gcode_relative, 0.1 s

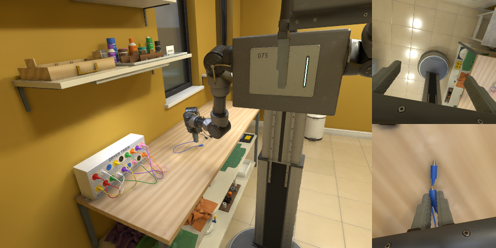R -190 -553 59, -8 3 -100, 36 93 0, 11. L 574 129 642, 0 0 -100, 0 -100 0, 110. Base. Camera 942 118 717, -78 -51 -38, -52 85 -8

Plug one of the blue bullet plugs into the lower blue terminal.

T1 G91 G1 X20.3 Y-5.1 Z3.6 A0.1 B0.3 C7.6 S0.0
